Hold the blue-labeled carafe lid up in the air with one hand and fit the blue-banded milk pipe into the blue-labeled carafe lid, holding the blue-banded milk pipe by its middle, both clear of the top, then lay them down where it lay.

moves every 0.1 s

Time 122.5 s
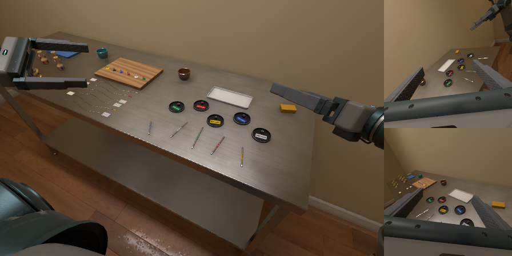C546 R563569351459525588587539530128e612628261 L431561370594520530525522406128e369613295

R500499498 L501499498
R500497498 L501497498
R500491499e500492500 L500491498e500492501
R501483499e499485500 L500483499e500484501
R501475499e500477500 L500475498e500476501
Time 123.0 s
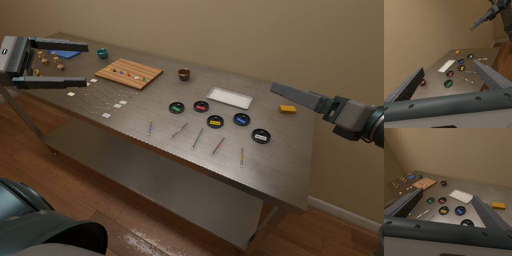C546 R563568351459525588587539530128e612628262 L431561369594519529525522406128e369612295

R501470498e501472503 L501469498e498471502
R500469498e501471504 L501468498e498471502
R500471498e500473502 L501471499e499472502
R500473498e499474501 L500473499e500474501
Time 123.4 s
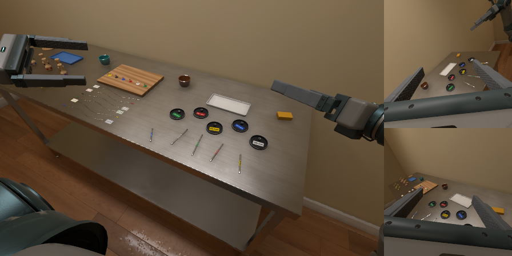C546 R563567351459525588587539530128e612627263 L431559370594520529525522406128e368611296

R501474498e499475500 L500474498e500475500
R501474498e500475500 L500473498e500475500
R501474498e500475500 L501474498e500475500
R500474499e500475500 L501473498e500474501
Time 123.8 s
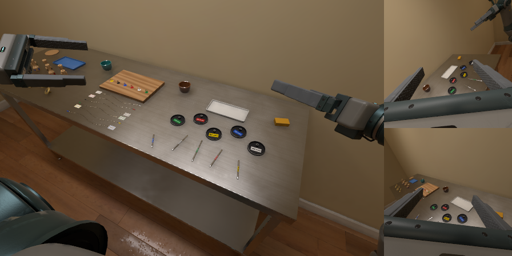C546 R563567351459525588587539530128e612627263 L431559370594520530525522406128e368611296

R500475499e499476500 L501474498e500475500
R500479499e498479497 L501478498e502478499
R501485498e497486495 L500486498e502485498
R501493498e498493496
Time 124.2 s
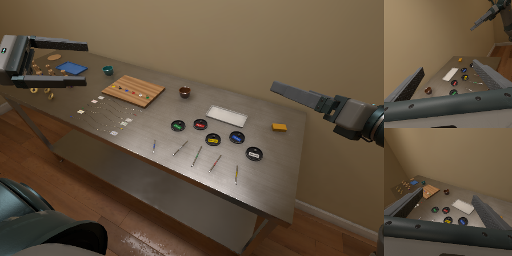C546 R563568351459525588587539530128e612628262 L431561369594520529525522406128e369612295

hold
L501498499
hold
hold
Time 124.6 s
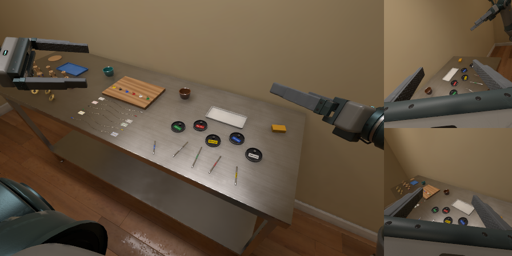C546 R563569351459525588587539530128e612628261 L431561370594520529525522406128e369613295

hold
R499504501500499499500 L503502502510501505500
R499512505499498498496 L506506508520501511493
R498524512498496495500 L510513516534503519500
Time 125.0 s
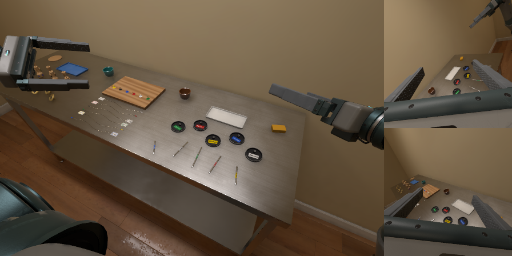C546 R563571352458526587587538530124e612629261 L432562371593522531523533408121e370613296

R498532517497494493500 L514518521544505525495
R497539521497492492500 L517523523549508530500
R497543522496491491495 L519525523550509532495
R496545523496490491500 L519527521549511534500
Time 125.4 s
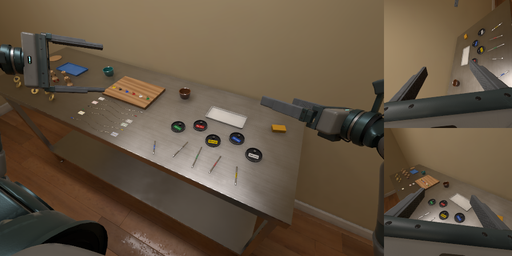C546 R561584359454533582588531537119e612630258 L437570379586533539496581441111e373615301

R497544523496490490500 L519529518548512535494
R497544523496490490500 L519530515547514537500
R497544524495490489496 L519531512545516538495
R498544524495490488500 L518532509543518539500
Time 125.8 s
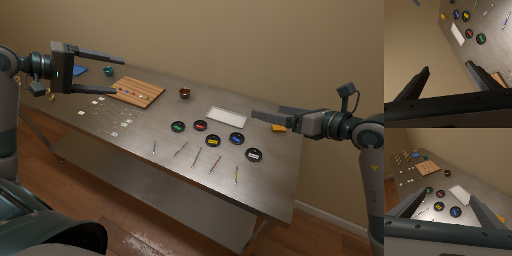C546 R560600368448544574586522547115e614629259 L444581386576544548451587497100e375616302

R498543524495489488500 L518533507541519540494
R498542522495489488500e497488519 L517534505539521541500
R498541521495488488496 L517533502538523542496
R498540519495488488500 L516534500536524543500
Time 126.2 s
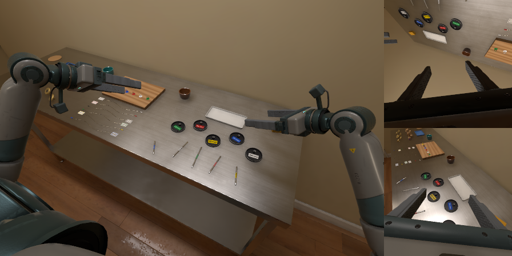C546 R559616377446556563581513558111e613624265 L450594388563555554423542548090e374615300

R499538518495489487500 L516534498534525544500e489487498
R498536516495489487500 L516535496531527545500e487482502
R497535515495489487500 L515535494529528545500e485476505
R497535513494489488500 L513536493527529546500e483469509
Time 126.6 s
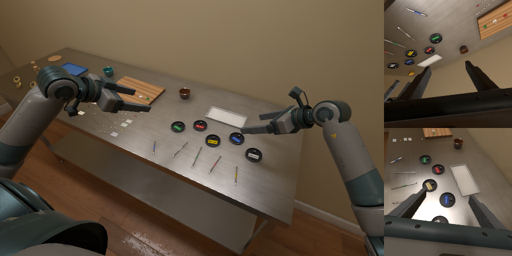C546 R558630384447568551573505568111e611618273 L456607388549564560439476576090e369610300

R497534511495489488500 L513535491525530546500e484463515
R496531509496492491500 L512534489522531547500e488459523
R496526507 L511534488520532547500e495462528
R497520504499499498500 L509534487517533547500e504473531
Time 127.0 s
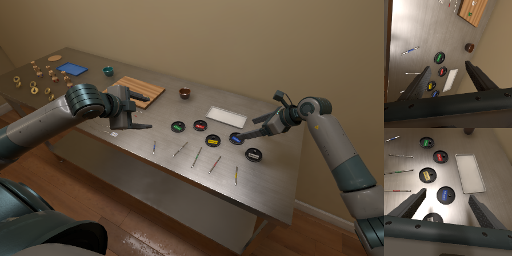C546 R556642388450576542565501576111e608615279 L460620385533570564498433574090e365596307

R498513502500500499500 L508534485515534548500e513489530
R499506501 L506534484512534548500e520504527
L505533483510534548500e525515524
L504533483507535549500e528520523
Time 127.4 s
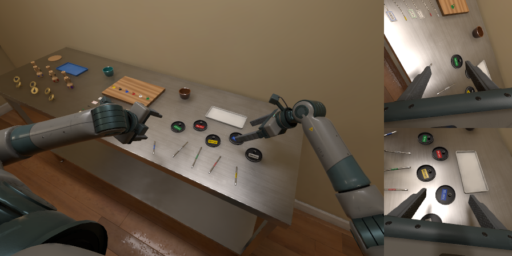C546 R555646389451576542565500576111e606615280 L463633380516574565564442550090e370595316

R500499498 L503531483504535548500e529520522
L502527484502531542500
L501521486500525535500
L500514489500518524500
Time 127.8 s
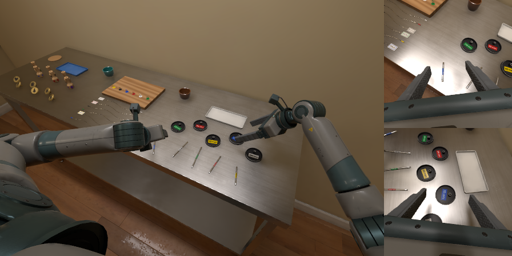C546 R555646389451576542565500576111e606615279 L463642376503576565596481519090e379601323

L500508493499512516500
L499504496
hold
L500500498500500501500
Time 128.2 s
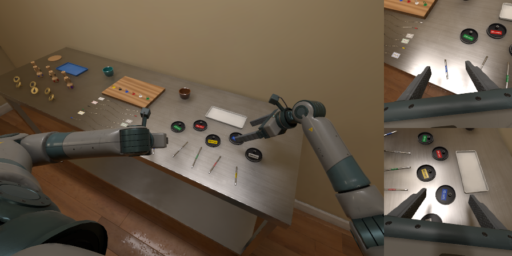C546 R555646389451576542565500576111e606615279 L463646374497577564600500505090e381602325

hold
hold
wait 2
R500498498 L501498498
L501497497
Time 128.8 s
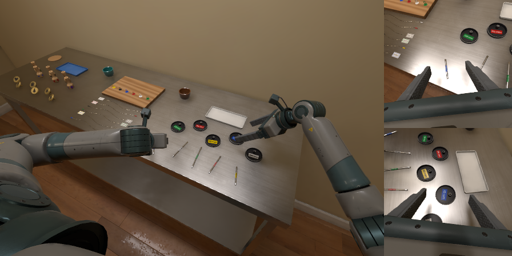C546 R555645389451576542565500576111e606615279 L463646374496577564600501505090e381602325

R501498498
R501498498
hold
hold
hold
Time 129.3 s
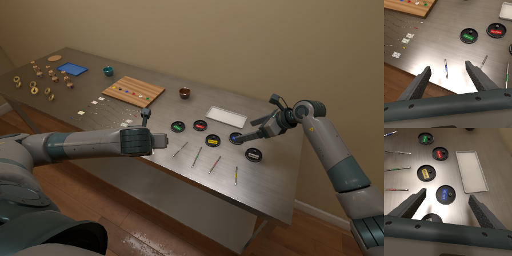C546 R555645388451576542565500576111e606615279 L463645373497577564600500505090e381603325

R494507503500500500469 L497508505500500500460
R487515507 L494517510500500500460
R482523509500499500500 L493524513500500499460
R484524509 L493526512
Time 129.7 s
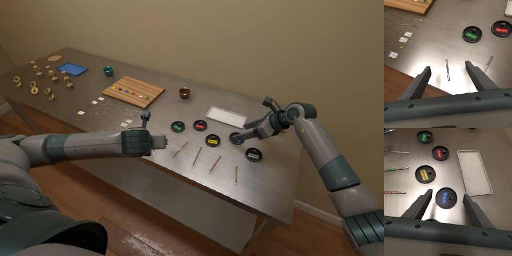C546 R551651391451577541565501576080e603616281 L461652377497577564600500505090e380602323

R488523506 L496523509
R494520503 L498520505501500500500
R497514501 L500513502501500500460
R500509500 L500509500500500500468
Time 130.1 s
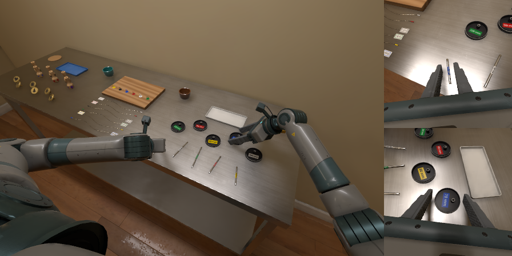C546 R548658393450576541564500577080e599618282 L460659379497576564600500505018e379603321

R500504499 L501504499500500500500
hold
hold
R500499499500500499460 L500501498500500500482
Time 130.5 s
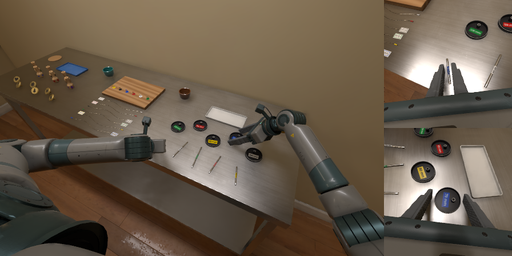C546 R548659393451576541564500576080e598618282 L460659380497576565600500505018e379604321

R500499499500500499460
R500499499500500500460
R501499499500500500490
R501499499500500500490
R501499499500500500490
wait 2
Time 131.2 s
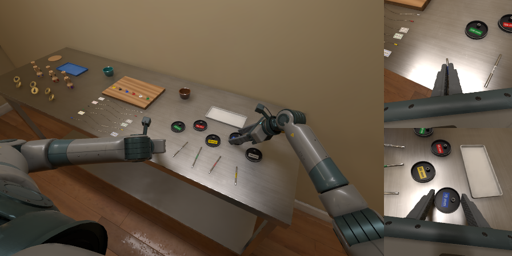C546 R548659393451577541564500577069e598618282 L460659379497576565600500505005e379604321

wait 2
R500494499 L501492499
R499487499 L503481499
R498479499502502502500 L509465500498497497500
R496475499504504505500e500505495 L516453499496494494500
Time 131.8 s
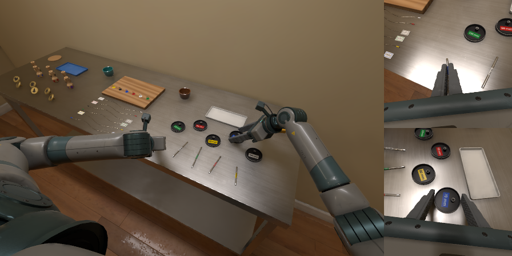C546 R548655393451576542565500576069e599617282 L461654379497577564600499506005e380602323

R494473500506505508500 L527447499493491491500
R492473501508506509500 L536446500490488488500
R490474502508507510500 L544449501489487487500e552507539
R488474502509508510500 L549453502489486486500e555494544
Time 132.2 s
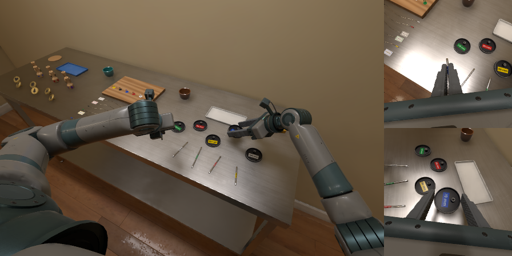C546 R545646394447568551570501571069e599621278 L473636380500583555597486520005e392604334

R486475502509508510500 L553457502489486486500e554480547
R484475501509508510500 L556460503489486486500e550470545
R481477501508508510500 L558464503489486486500e547465541
R479476501508508511500 L558468504489486485500e542463534
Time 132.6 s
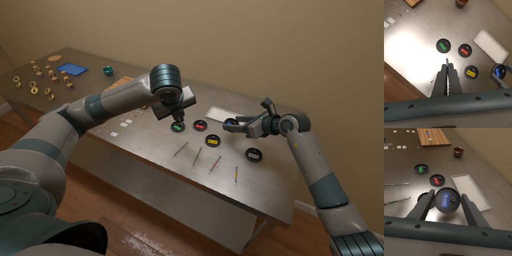C546 R540638394445555563577503564069e596628273 L492622382506590544589475539005e410595350

R477478501509507511500 L556473504489486485500e535463528
R476479501509508510500 L553476505489486484500e529462523
R475479501509508510500 L550481505489486484500e525471517
R473479501509508510500 L546485505489486484500e524486511
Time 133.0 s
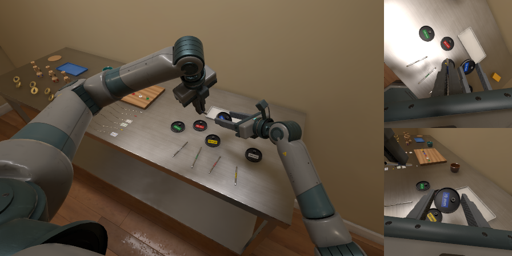C546 R531630395446541573582507557069e588634269 L511613384516593534574467558005e422582359

R476482500508507509500 L540490505489486484500
R479486500506505507500 L535494505489486485500
R485490500504504505500 L529498506489485485500
R490493500503502503500 L524501506489485485500
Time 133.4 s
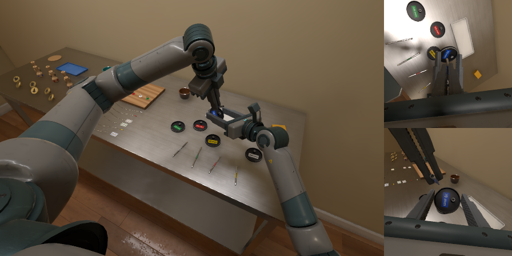C546 R523625396448530580585511551069e578639267 L524610386528593524556464575005e429583361

L518504506489485485500
L513506506490486485500
L507509506492489488500
L502511506494492491500
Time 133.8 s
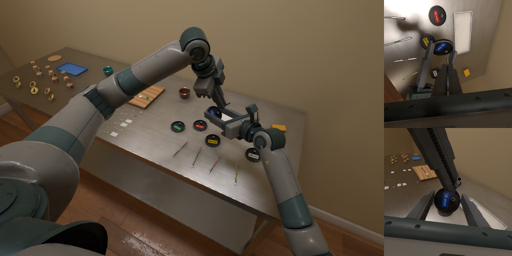C546 R522625396448529581585511551069e577640266 L529612389539590519537466586005e428589358

L499511506497495495500
L497511505
hold
hold
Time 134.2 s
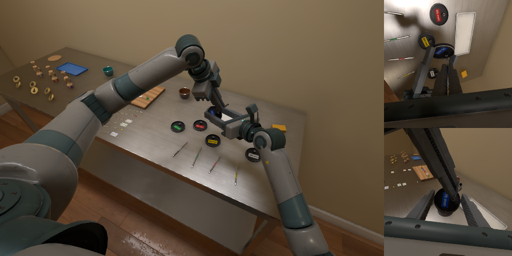C546 R522625396448529580585511551069e577640266 L529617391544588517530467590005e425592356

L500499499
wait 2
L501500498
L502501498499500500500
L502502498
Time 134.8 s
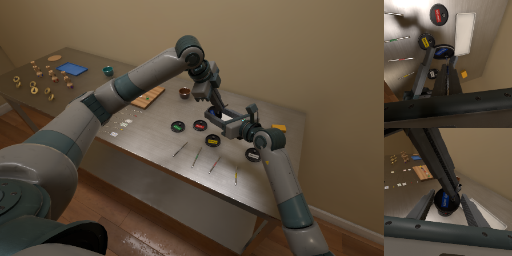C546 R522625396448529580585511551069e577640266 L529617391544588517530468590005e425592356

L502501499
hold
hold
L500499498
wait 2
L500500499
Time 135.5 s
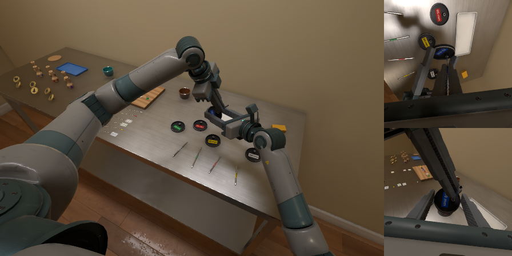C546 R522625396448529580585511551069e577640266 L529618391544588517530468590005e426592356

L500501499
L500501500499499500500
L500501500
L499501500
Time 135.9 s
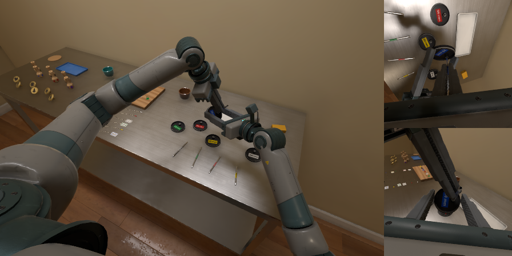C546 R522625396448529580585511551069e577640266 L529619392544589516529469590005e426592356

L499502500
L499503500
L499503500
L498504501
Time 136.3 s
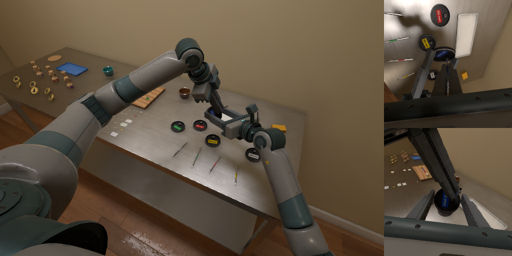C546 R522625396448529580585511551069e577640266 L528620392544589516529469591005e425593356

L498504501
L498503501
hold
L499501499501500501500
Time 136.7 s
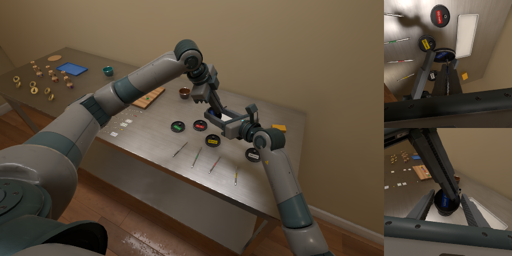C546 R522625396448529580585512551069e577640266 L528621393544588516529469591005e424593355

hold
hold
L500501499500500501510
L500501500500500501509
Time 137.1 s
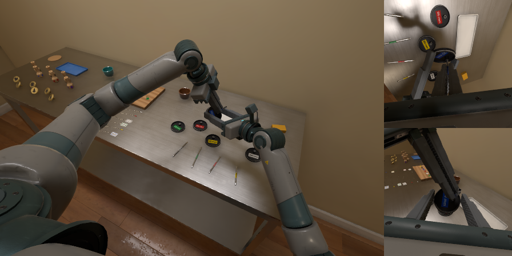C546 R522625396448529580585512551069e577640266 L528621393544588516529469590005e424593355

hold
hold
L501498498
R500499498 L502497497
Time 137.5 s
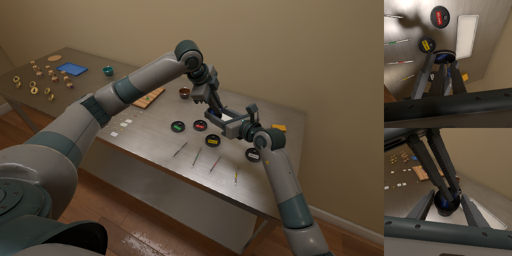C546 R522625396448529581585511551069e577640266 L528621393543589516530469590015e424593356

L504496496
hold
hold
L501499498
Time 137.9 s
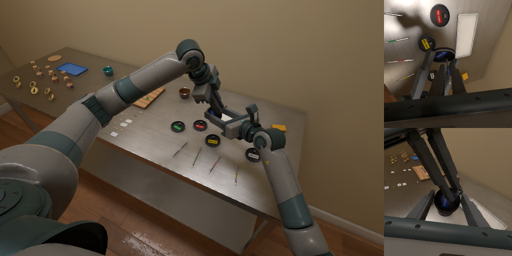C546 R522625396448529581585511551069e577640266 L529621393543589516530469590014e425593356

L501499498500500500486
hold
hold
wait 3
L499500499500500499500
